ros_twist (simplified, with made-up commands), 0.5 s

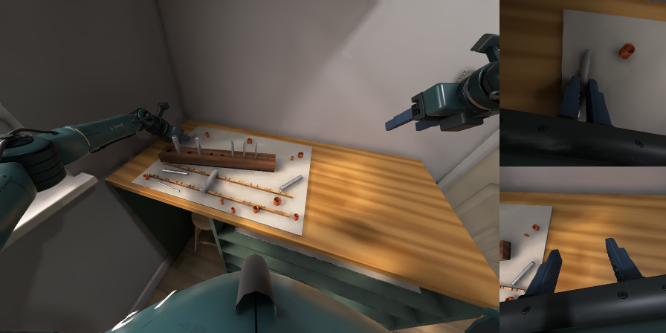R 471 -351 233, 64 -1 -77, 0 -100 1, 60. L 737 300 22, 62 -34 -70, -47 -88 0, 10. Base. Head 1 42. Camera 112 2 418, 74 2 -67, 3 -100 0

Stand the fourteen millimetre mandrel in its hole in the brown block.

right_twist: {linear: {x: 0.000, y: 0.000, z: 0.000}, angular: {x: 0.00, y: 0.00, z: 0.00}}
right_gripper: {position: 0.060}
left_twist: {linear: {x: 0.000, y: -0.011, z: 0.048}, angular: {x: 0.09, y: -0.05, z: -0.08}}
left_gripper: {position: 0.000}
cmd_vel: {linear: {x: 0.000, y: 0.000}, angular: {z: 0.000}}
head: {pan: 0.00, tilt: 0.00}
